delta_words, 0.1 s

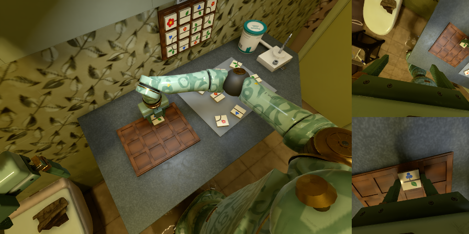R -89 649 358, 0 100 2, 86 -1 50, 54. L -277 362 24, 0 100 0, 67 0 74, 110. Base. Camera 682, -1 88 48, 100 1 0

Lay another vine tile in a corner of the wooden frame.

R right 2 up 14 L right 0 B500500500
